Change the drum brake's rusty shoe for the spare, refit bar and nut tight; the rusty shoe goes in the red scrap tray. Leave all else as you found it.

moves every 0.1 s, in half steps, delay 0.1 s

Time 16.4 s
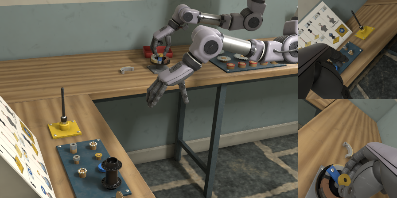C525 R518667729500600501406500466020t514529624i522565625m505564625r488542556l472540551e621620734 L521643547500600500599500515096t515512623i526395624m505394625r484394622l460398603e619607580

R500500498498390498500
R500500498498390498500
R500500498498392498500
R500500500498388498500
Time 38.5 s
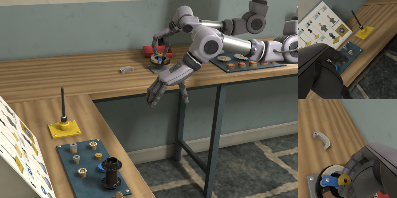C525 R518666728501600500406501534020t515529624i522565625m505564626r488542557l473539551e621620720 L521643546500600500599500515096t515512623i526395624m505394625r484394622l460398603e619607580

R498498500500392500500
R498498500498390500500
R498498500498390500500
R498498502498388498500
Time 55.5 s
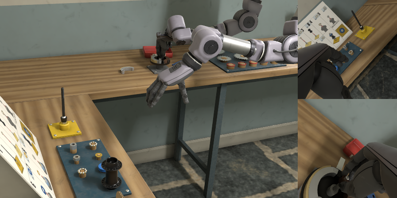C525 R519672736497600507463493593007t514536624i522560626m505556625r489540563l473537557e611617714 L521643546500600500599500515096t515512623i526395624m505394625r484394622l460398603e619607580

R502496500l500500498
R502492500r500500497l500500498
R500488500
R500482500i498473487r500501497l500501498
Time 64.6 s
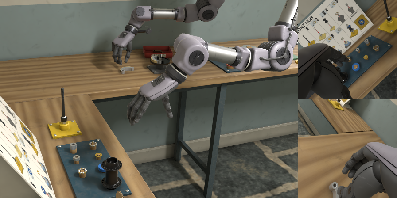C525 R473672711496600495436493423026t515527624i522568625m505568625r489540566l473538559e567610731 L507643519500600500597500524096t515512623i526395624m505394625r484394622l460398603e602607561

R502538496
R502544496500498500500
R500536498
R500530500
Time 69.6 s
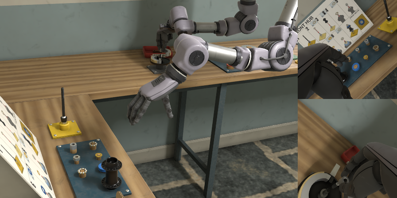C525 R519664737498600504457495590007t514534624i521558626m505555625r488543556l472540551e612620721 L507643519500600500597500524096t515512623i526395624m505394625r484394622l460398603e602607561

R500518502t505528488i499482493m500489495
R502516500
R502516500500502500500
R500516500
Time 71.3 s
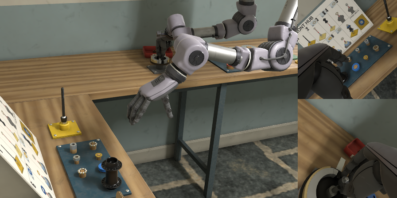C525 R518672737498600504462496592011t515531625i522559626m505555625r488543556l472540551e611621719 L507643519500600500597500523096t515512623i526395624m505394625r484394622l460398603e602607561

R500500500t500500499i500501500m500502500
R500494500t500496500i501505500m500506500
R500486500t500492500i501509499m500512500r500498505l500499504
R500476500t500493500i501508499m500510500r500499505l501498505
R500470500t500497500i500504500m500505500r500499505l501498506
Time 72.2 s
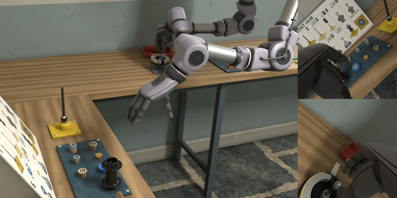C525 R519663737498600504462496592027t515525625i522568626m505568625r489540564l473538558e611620720 L507643519500600500597500523096t515512623i526395624m505394625r484394622l460398603e602607561

hold
hold
Rt500499500i500502500m500499500
Rt500491501i501511502m500491494
Rt499478502i502524502m500481478
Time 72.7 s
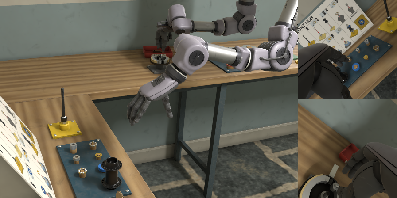C525 R519661737498600504462496592027t515525625i522569625m505567625r489540566l473538559e611620720 L507643519500600500597500524096t515512623i526395624m505394625r484394622l460398603e602607561

Rt500468500i503530500m500480463
Rt500471497i502525497m500489461
Rm500495473
Rm500499489
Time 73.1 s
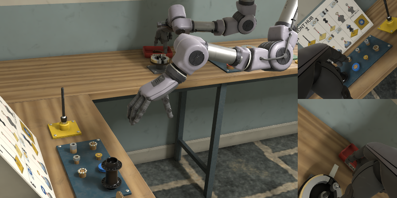C525 R519661737498600504462496592069t515490624i526603625m505545579r489540566l473538559e611620720 L507643519500600500597500523096t515512623i526395624m505394625r484394622l460398603e602607561

Rm500499495
hold
R506492504500496498500t500503501i499496501
R514476512500492498500t500507502i499493501
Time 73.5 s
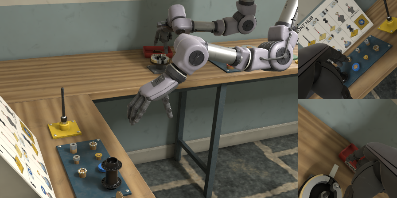C525 R519661737498600504462496592071t515488623i526604625m505544574r489540566l473538559e611620720 L507643519500600500597500523096t515512623i526395624m505394625r484394622l460398603e602607561

R534472527498486498500t500510501i499491500
R555480543498476498500t500511501i499494499
R571500555498468498500t500510498
R575520559498464498500t500510493i499495497
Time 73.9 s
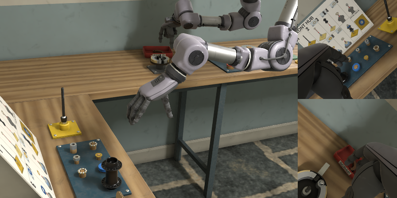C525 R527657743499600503450497586053t515500625i525592626m505544574r489540566l473538559e619617730 L507643519500600500597500523096t515512623i526395624m505394625r484394622l460398603e602607561

R567544551496468498500t500510489i499492493
R559566543496474498500t500510486i499490488
R540574529496482498500t500510490i499491487
R522570514t500510495i499491491
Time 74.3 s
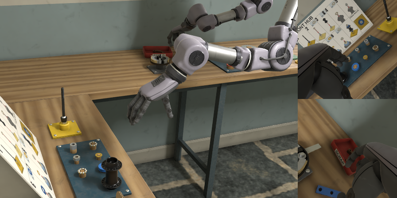C525 R540667753500600501433500574033t515514612i524581616m505544574r489540566l473538559e634603752 L507643519500600500597500523096t515512623i526395624m505394625r484394622l460398603e602607561

R508548506500496500500t500509498i499491496
R502524500t501504500i500497500
Rt501506498i500497498m500500499r500500499
Rt500498500i500498500m500499500r500500501
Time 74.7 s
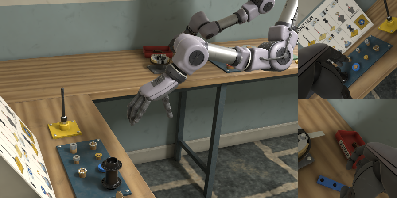C525 R542675754500600500430500572019t516524608i523572610m505544574r489540566l473538559e636603751 L507643519500600500597500524096t515512623i526395624m505394625r484394622l460398603e602607561

Rt500501500i500496500r500500501
Rt500501500i500496499m500500499r500500499
R500506500t501510497i499489496m500500497r500500497l500500498
R500518500t500499500i500499500m500500501r500499500l500500501
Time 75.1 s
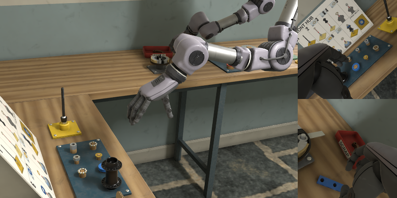C525 R542675754500600500430500572015t516525608i523567609m505543573r489540565l473538559e636603751 L507643519500600500597500524096t515512623i526395624m505394625r484394622l460398603e602607561

R500530500t500499500i500500501m500500501r500500501l500500501
R500536500t499496501i500505502m500500502r500500502
R500538500
R500538500
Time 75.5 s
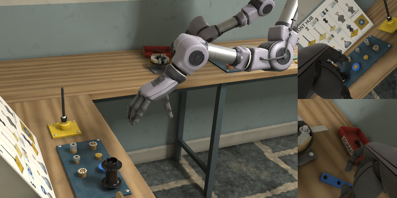C525 R542683755501600500431500572015t516525608i523567609m505543574r489540566l473538560e635606747 L507643519500600500597500524096t515512623i526395624m505394625r484394622l460398603e602607561

R500534500
R502528500
R502518500
R500508500
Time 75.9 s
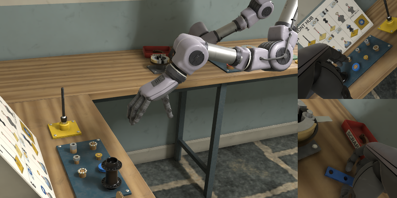C525 R542688754501600500431500572015t515525608i523568609m505543574r489540566l473538560e634607744 L507643519500600500597500524096t515512623i526395624m505394625r484394622l460398603e602607561

hold
Rt500500501
hold
Rt500503500i500497500
Rt500505500i499495500
hold
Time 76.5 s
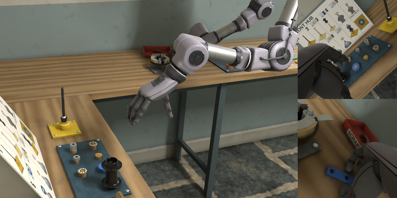C525 R542689754500600500431500572013t515526608i523566609m505543574r489540566l473538560e634608744 L507643519500600500597500523096t515512623i526395624m505394625r484394622l460398603e602607561

Ri499495500
Ri499495500
Rt500501500
Rt500503500i499495500
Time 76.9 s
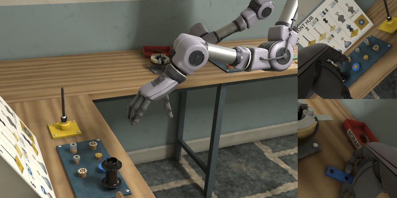C525 R542689754500600500431500572007t515530608i522561609m505543574r489540566l473538560e634608744 L507643519500600500597500524096t515512623i526395624m505394625r484394622l460398603e602607561

Rt500500499i500499500
Rt501502498i500497498m500500498r500500498l500500498
Rm500500497r500500497
R500498500t501505499i500496498m500500497r500500497l500500497
R500492500m500500497r500500497
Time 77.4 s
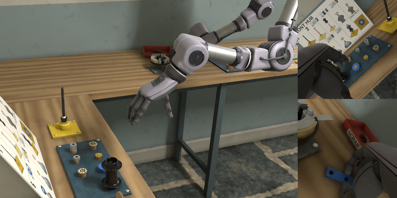C525 R542689754500600500431500572005t516530607i522558609m505543572r489540564l473538558e634608744 L507643519500600500597500524096t515512623i526395624m505394625r484394622l460398603e602607561

R500484500m500500497r500500497l500500498
R500480500m500500497r500500497l500500498
R498472500m500500497r500500497l500500498
R500462500
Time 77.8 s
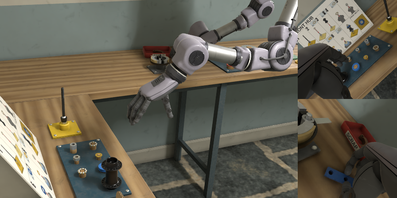C525 R542685754500600500431500572005t516531608i522558609m505543568r489540560l473538555e635606746 L507643519500600500597500523096t515512623i526395624m505394625r484394622l460398603e602607561

R496442496i500495498m500500497r500501498l500501498
R490418492500496500500
R476408478500486500500
R461412461500474500500m500501499r500501499l500501499
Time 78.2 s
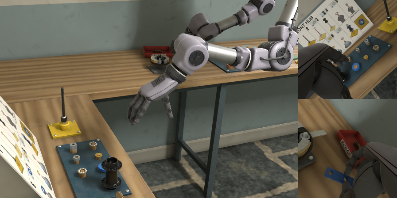C525 R541674754500600500430500571005t516531608i522558610m505543565r488541558l473539553e636603751 L507643519500600500597500523096t515512623i526395624m505394625r484394622l460398603e602607561

R445430445500466500500
R431446429500456500500
R427474425500452500500
R427500425498452500500
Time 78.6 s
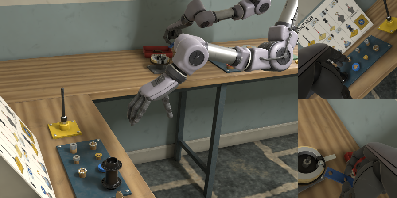C525 R531659743500600501415500553005t516531608i522558610m505544564r488542557l472539552e631605751 L507643519500600500597500524096t515512623i526395624m505394625r484394622l460398603e602607561

R439526439498462500500
R459542457500474500500
R480540480500486500500
R494522494
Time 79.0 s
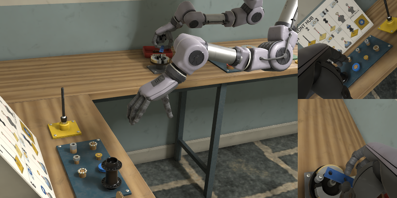C525 R518663730500600500404500528005t516531608i522558610m505544564r488542557l472539552e623614738 L507643519500600500597500524096t515512623i526395624m505394625r484394622l460398603e602607561

hold
hold
hold
R498504500500498500500
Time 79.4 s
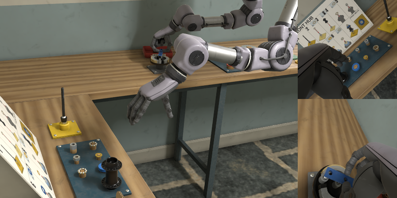C525 R518666730500600500403500526005t516531608i522558610m505544564r488542557l472539552e622615737 L507643519500600500597500523096t515512623i526395624m505394625r484394622l460398603e602607561

R496508500498496500500
R496512500
R498512502
R500514500
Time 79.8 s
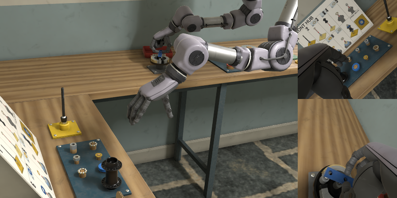C525 R517668730500600499403501524005t516531608i522558610m505544564r488542557l472539552e621615737 L507643519500600500597500524096t515512623i526395624m505394625r484394622l460398603e602607561

R500514500
R500516500
R500516500
R500512500
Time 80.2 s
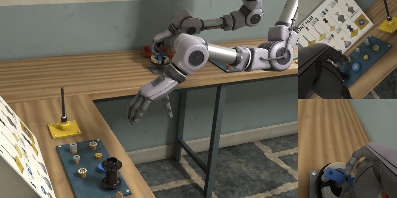C525 R517671730500600499403501524005t516531608i522558610m505544564r488542557l472539552e621615736 L507643519500600500597500524096t515512623i526395624m505394625r484394622l460398603e602607561

R500510500
hold
hold
hold
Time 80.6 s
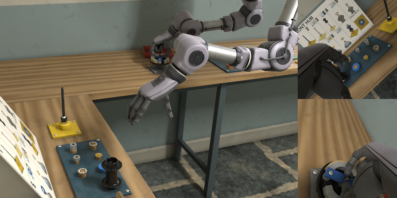C525 R517672730500600499403501524005t516531608i522558610m505544564r488542557l472539552e621615735 L507643519500600500597500524096t515512623i526395624m505394625r484394622l460398603e602607561

Rt500502499i500498499
Rt500501500i500499500
R500500500500498500500t500499500i500501500
R500498500
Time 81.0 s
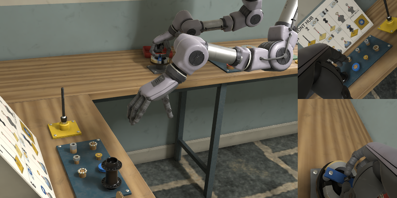C525 R517672730500600499403500524005t515530609i522558610m505544564r488542557l472539552e621615735 L507643519500600500597500523096t515512623i526395624m505394625r484394622l460398603e602607561

R500492500t500498500i500502500
R500486500t500496500i500506500m500499504r500499503l500499503
R500478500t500494500i501509500m500500506r500499505l500499504
R500470500t500494500i501509500m500500506r500498506l500499505
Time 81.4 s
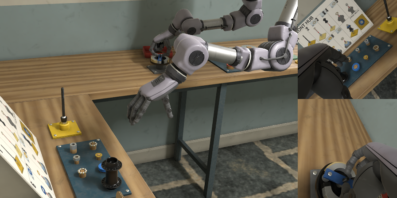C525 R517670730500600499403501523010t515528608i522562610m505544567r488541559l473539554e621615736 L507643519500600500597500523096t515512623i526395624m505394625r484394622l460398603e602607561

R500458500t500497500m500500505r500499505l500499504
R500452500m500500504r500500504l500499503
R500466500
hold
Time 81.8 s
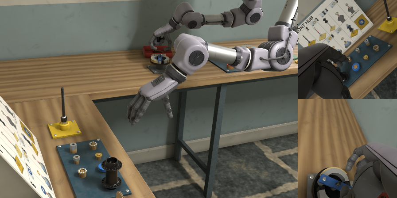C525 R517662730500600499403500523018t515524608i523569610m505544573r489540565l473538559e621614739 L507643519500600500597500523096t515512623i526395624m505394625r484394622l460398603e602607561

hold
R500500500
hold
Rt500498504i500504506m500500505
Rt500489512i501515514m500503522
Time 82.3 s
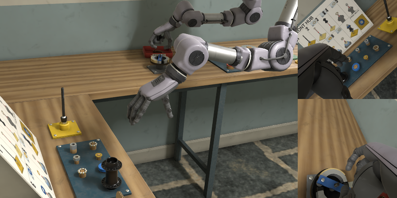C525 R517661730500600499403500523018t515523609i523570610m505544574r489540566l473537559e621614740 L507643519500600500597500524096t515512623i526395624m505394625r484394622l460398603e602607561

Rt500475515i502527514m500526543
Rt500470510i502526508m500552544
Rt500478503i502519500m500556526
Rm500535506
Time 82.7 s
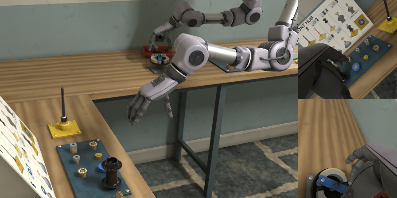C525 R517661730500600499403501523080t515495625i525600626m505580624r489540566l473537559e621614740 L507643519500600500597500523096t515512623i526395624m505394625r484394622l460398603e602607561

Rt500495499m500516500
Rm500506500
hold
R504494500500496500500t500504501i500500499m500496500
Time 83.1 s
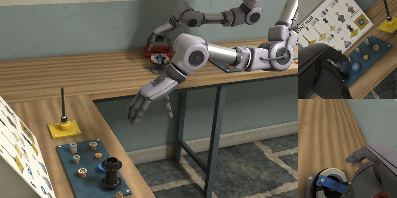C525 R517661730500600499403501523096t515488623i525601626m505606626r489540566l473537559e621614740 L507643519500600500597500523096t515512623i526395624m505394625r484394622l460398603e602607561

R514482500500486500500t500508502i500497500m500492500
R528474500500470500500t500510501i499494499m500489500
R546476501500450500500t500511501i500495499m500489500
R560486497500432500500t500511500i500496498m500489500
